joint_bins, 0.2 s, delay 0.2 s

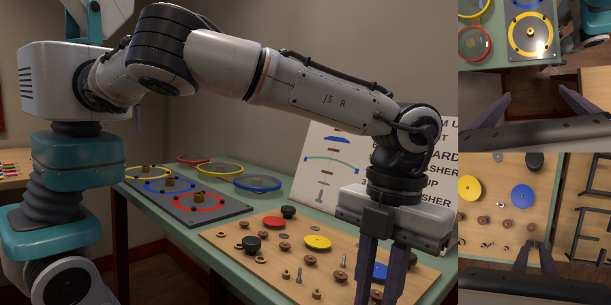R joints 58 106 -79 70 105 -75 -33, 218 -734 21, 0 0 -100, -7 -100 0, 24. L joints 88 90 -73 120 106 -98 -58, 329 377 135, 0 -17 -99, -100 0 0, 128. Torso joints 360. Base. Camera -190 -850 308, 67 71 -19, 73 -68 4

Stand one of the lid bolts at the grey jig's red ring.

128 129 128 129 128 129 128 4 128 128 128 128 128 128 128 255 128 128 128 128
